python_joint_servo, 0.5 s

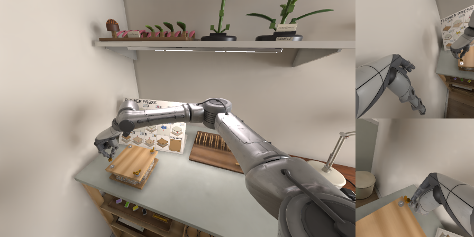R joints 80 41 -71 102 86 -50 3, 637 49 128, 1 4 -100, 26 96 4, 0, tips 18 44 132, 18 57 133, 7 49 67, -11 46 60. L joints 102 94 -67 113 -85 82 -135, 504 303 379, 0 0 -100, -100 0 0, 104, tips 9 10 133, 25 -112 135, 6 -113 135, -11 -113 131. Torso joints 686. Base. Head -27 30. Camera 136 -39 559, 77 -39 -51, -45 -89 0
right.servo_j([1.402, 0.713, -1.242, 1.789, 1.509, -0.873, 0.048])
right.gripper.move(0.000)
right.move_thumb(0.018, 0.044, 0.132)
right.move_index(0.018, 0.057, 0.133)
right.move_middle(0.007, 0.049, 0.067)
right.move_ring(-0.011, 0.046, 0.060)
left.servo_j([1.782, 1.649, -1.161, 1.976, -1.479, 1.439, -2.360])
left.gripper.move(0.104)
left.move_thumb(0.009, 0.010, 0.133)
left.move_index(0.025, -0.112, 0.135)
left.move_middle(0.006, -0.113, 0.135)
left.move_ring(-0.011, -0.113, 0.131)
torso.move(0.686)
base.move(0.000, 0.000, 0.000)
head.move(-0.467, 0.528)

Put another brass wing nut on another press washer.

right.servo_j([1.376, 0.702, -1.264, 1.799, 1.463, -0.848, 0.068])
right.move_thumb(0.021, 0.076, 0.115)
right.move_index(0.025, 0.025, 0.112)
right.move_middle(0.007, 0.048, 0.068)
right.move_ring(-0.011, 0.046, 0.061)
left.servo_j([1.773, 1.652, -1.161, 1.985, -1.484, 1.432, -2.355])
torso.move(0.690)
